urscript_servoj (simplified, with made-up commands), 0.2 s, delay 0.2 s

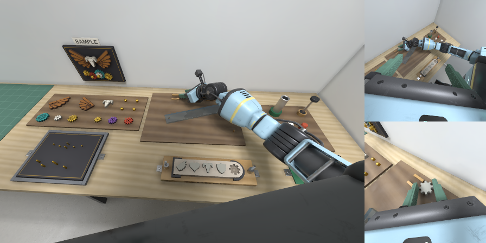R joints 75 20 -49 57 -116 34 -21, 751 -142 36, 68 48 -55, 57 -82 0, 36. L joints 122 32 -40 110 -76 89 18, 401 59 528, 27 -72 -64, -94 -35 0, 110. Torso joints 429. Base. Head -11 51. Camera 176 -15 533, 62 -12 -78, -20 -98 0
right: servoj([1.3175, 0.3518, -0.8518, 0.9934, -2.0275, 0.5869, -0.3587])
right: rq_move(172)
left: servoj([2.1350, 0.5580, -0.6912, 1.9219, -1.3270, 1.5505, 0.3208])
left: rq_move(0)
set_torso([0.429])
set_base([0.000, 0.000, 0.0000])
set_head([-0.1997, 0.8895])

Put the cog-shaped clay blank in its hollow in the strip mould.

right: servoj([1.2841, 0.5231, -0.8364, 1.3260, -2.0192, 0.7251, -0.2610])
right: rq_move(179)
